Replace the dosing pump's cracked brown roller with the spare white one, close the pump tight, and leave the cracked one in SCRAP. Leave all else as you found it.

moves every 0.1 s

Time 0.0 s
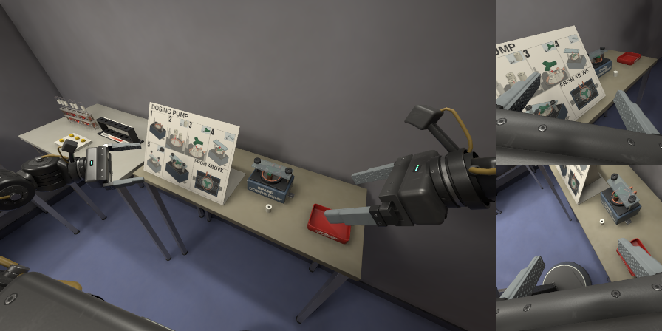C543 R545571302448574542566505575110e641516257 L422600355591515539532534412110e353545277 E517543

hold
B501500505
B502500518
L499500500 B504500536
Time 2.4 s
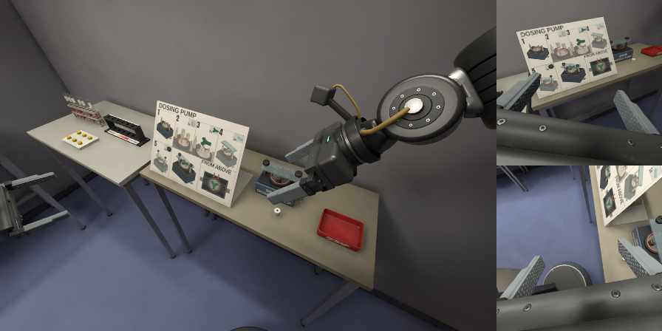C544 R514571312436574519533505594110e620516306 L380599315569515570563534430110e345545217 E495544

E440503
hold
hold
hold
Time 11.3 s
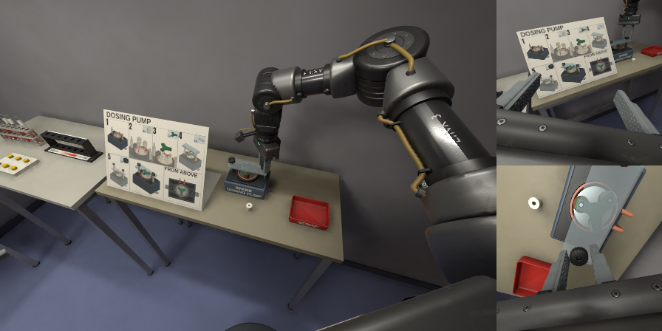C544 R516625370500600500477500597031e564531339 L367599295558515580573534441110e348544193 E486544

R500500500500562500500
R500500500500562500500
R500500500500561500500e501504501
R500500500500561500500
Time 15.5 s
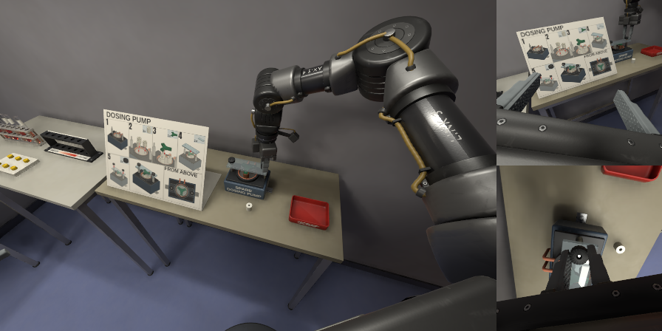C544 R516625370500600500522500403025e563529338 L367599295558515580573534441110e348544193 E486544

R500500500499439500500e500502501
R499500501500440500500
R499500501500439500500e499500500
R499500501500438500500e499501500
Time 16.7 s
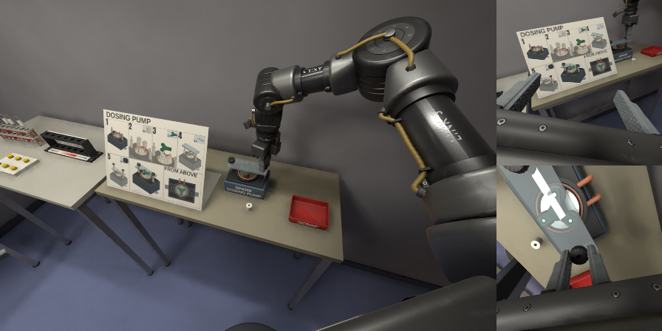C544 R516625370500600500545500589025e563529338 L367599295558515580573534441110e348544193 E486544

R498500501500438500500e499501500
R498500501500439500500
R498500500500439500500e501500500
R498500500500438500500
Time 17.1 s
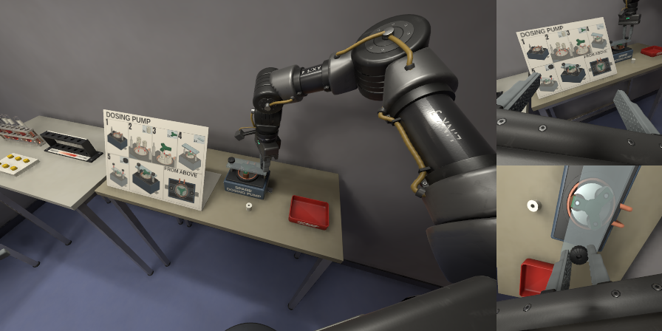C544 R516625370500600500475500597025e562528338 L367599295558515580573534441110e348544193 E486544

R498500500500439500500
R498500500500443500500
R499500500500462500500
R499500500500482500500
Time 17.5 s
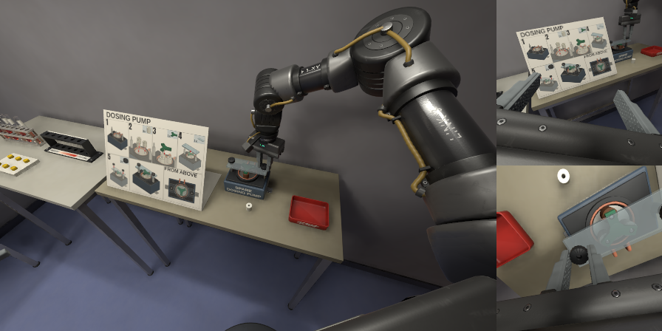C544 R516625370500600500412500548025e561526337 L367599295558515580573534441110e348544193 E486544

hold
hold
hold
R499500500500501500510
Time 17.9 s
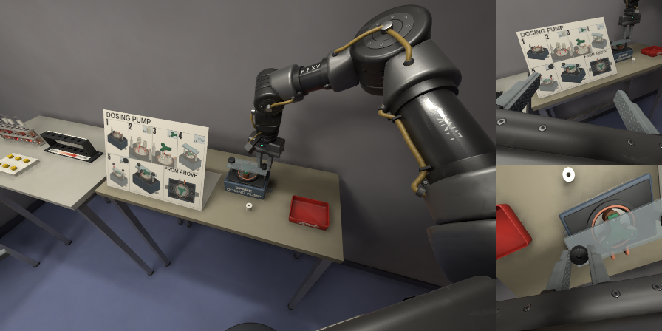C544 R516625370500600500410500544025e561525337 L367599295558515580573534441110e348544193 E486544

R499500500500501500507
R499500500
hold
R500500500500512500500
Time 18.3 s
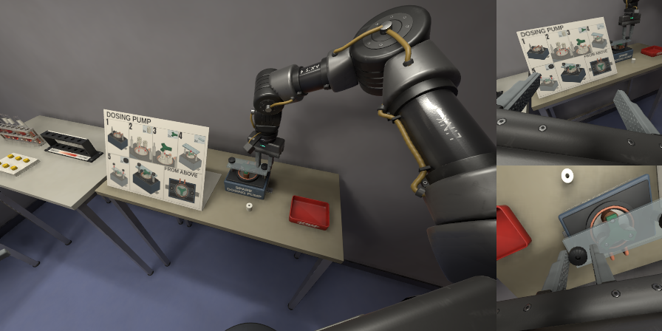C544 R516625370500600500411500545032e561525337 L367599295558515580573534441110e348544193 E486544

R501500500500534500500
R501500500500552500500
R500500500500560501500
R500500500500561500500
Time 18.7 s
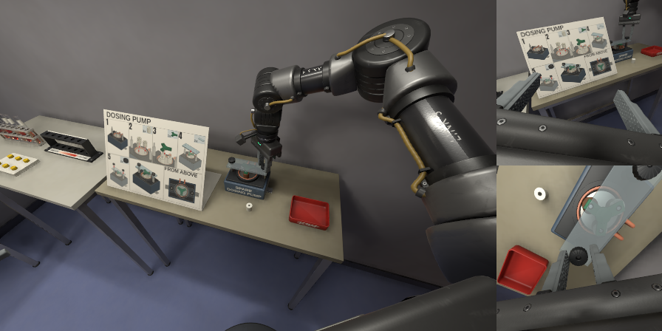C544 R516625370500600500458500591032e563529338 L367599295558515580573534441110e348544193 E486544

R500500500500561500500
R501500500500561500500
R501500500500562500500
R500500500500561500500e503508502
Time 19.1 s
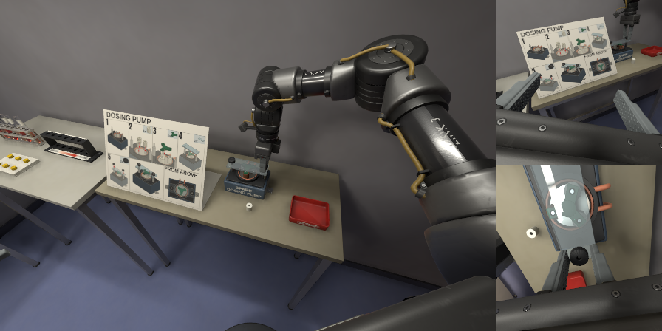C544 R516625370500600500528500596032e566534340 L367599295558515580573534441110e348544193 E486544

R500500500500561500500e500503501
R500500500500561500500e500500500
R500500499500561500500e500500500
R500500499500561500500e500500500
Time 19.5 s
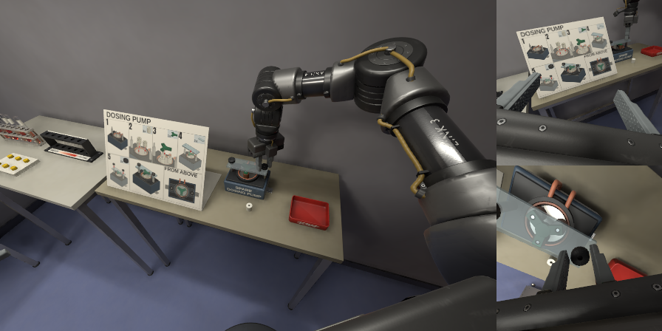C544 R516625370500600500593500536032e566535340 L367599295558515580573534441110e348545193 E486544

R500499500500561500500e499500500
R500500500500561500500e499500500
R500500500500561500500e499500500
R500500500500562499500e499500500
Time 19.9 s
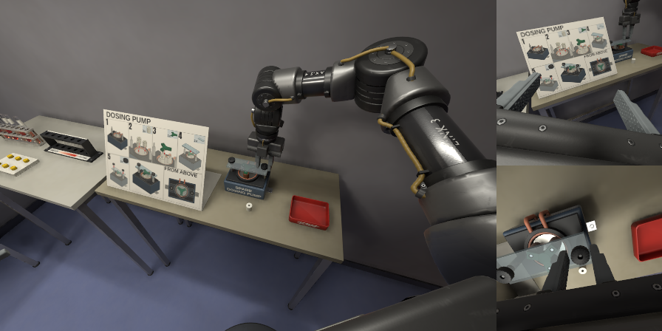C544 R516625370500600500590500457032e566535340 L367599295558515580573534441110e348544193 E486544

R501500500500561500500e499499500
R500500500500561500500e500500500
R501500500500561500500e500500500
R500500500500562500500e500501500
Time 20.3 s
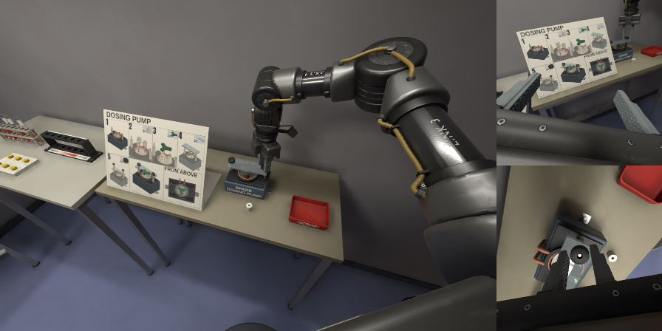C544 R516625370500600500530500404032e566535340 L367599295558515580573534441110e348544193 E486544

R500500500500561500500e500500500
R500499500500561500500e500500500
R500499500500561500500e500500500
R501500500500561500500e500500500
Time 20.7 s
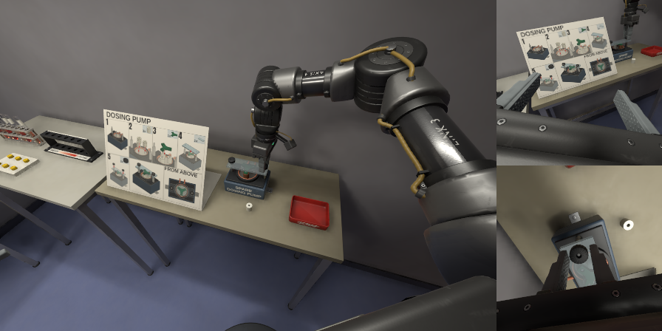C544 R516624370500600500451500413032e566535340 L367599295558515580573534441110e348544193 E486544

R501500500500561500500e500500500
R500500500500561500500
R500500500500562500500e501509502
R500501500500549500500
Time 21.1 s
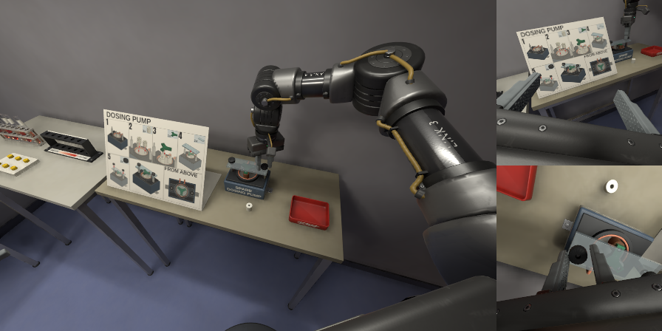C544 R516625370500600500403500476032e566537340 L367599295558515580573534441110e348544193 E486544

R501500500500527500500
hold
hold
R500500499500499500481
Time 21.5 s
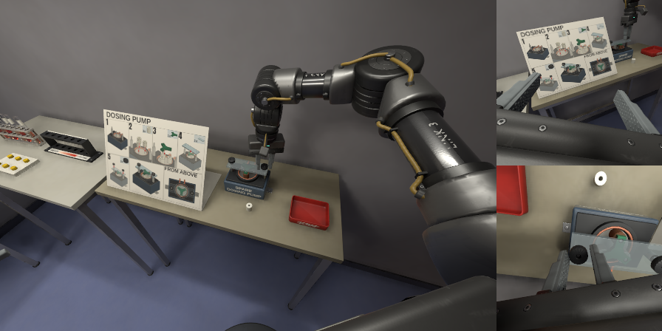C544 R516625370500600500400500490032e566538341 L367599295558515580573534441110e348544193 E486544

hold
hold
hold
hold
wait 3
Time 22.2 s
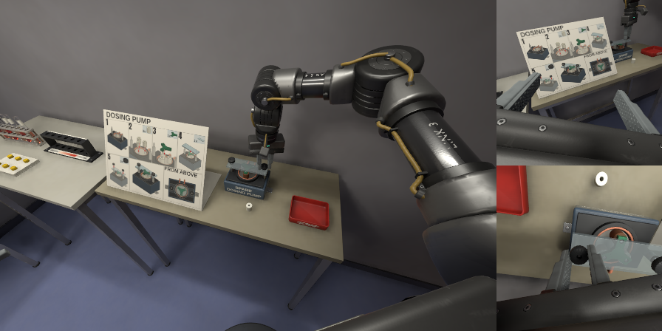C544 R516625370501600500401501490025e566538341 L367599295558515580573534441110e348544193 E486544

R499500500500478501500
R499500500500455501500e498490498
R499500500500440500500
R499500500500439500500
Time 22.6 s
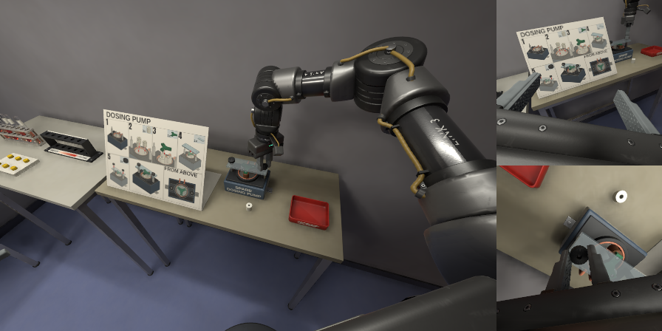C544 R516624370500600500416500446025e566535340 L367599295558515580573534441110e348544193 E486544

R499500500499438500500
R499500500499438500500e495488497
R499500500499438500500
R499500500500439500500e494485496
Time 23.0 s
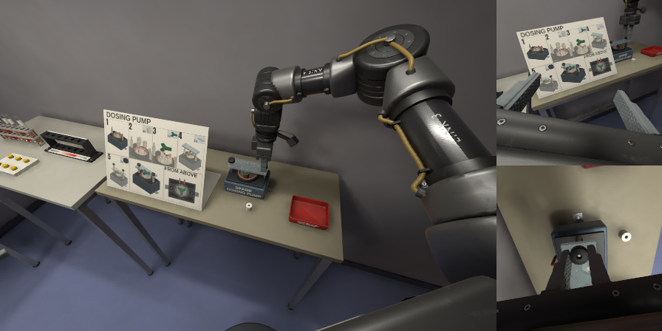C544 R516625370500600500492500400025e564531339 L367599295558515580573534441110e348544193 E486544

R499500500500439500500e497493498
R499500500500439500500
R499500500499438500500e500501500
R499500501499439500500e499503501
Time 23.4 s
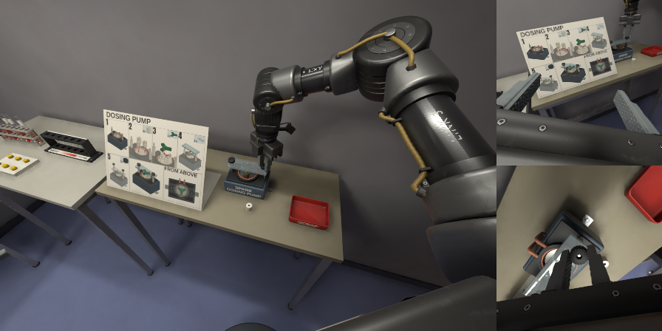C544 R516625370500600500567500426025e563528338 L367599295558515580573534441110e348544193 E486544

R499500501500439500500
R499500501500439500500e499499500
R499500501500438500500
R499500501500439500500e499503501
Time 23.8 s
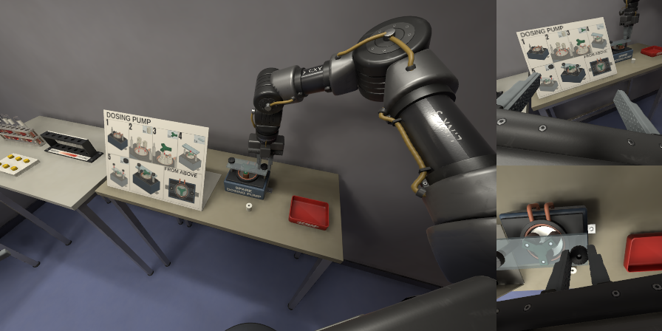C544 R516625370500600500600500499025e563529338 L367599295558515580573534441110e348545193 E486544

R499500501500439500500
R499500501500439500500e500501500
R499500501500439500500e499500500
R499500501500439500500e500503501
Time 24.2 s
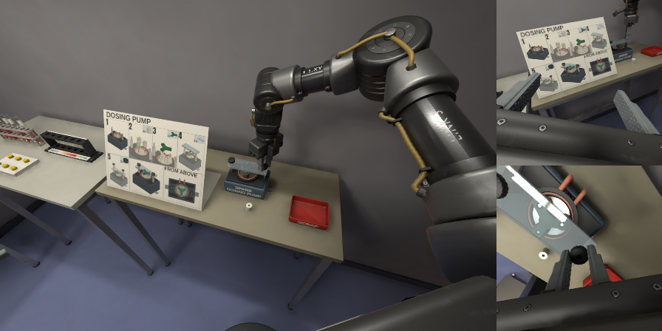C544 R516624370500600500570500572025e563528338 L367599295558515580573534441110e348544193 E486544

R499500501500439500500e500503501
R499500501500438500500
R498500501500438500500e498500500
R498500501500438500500
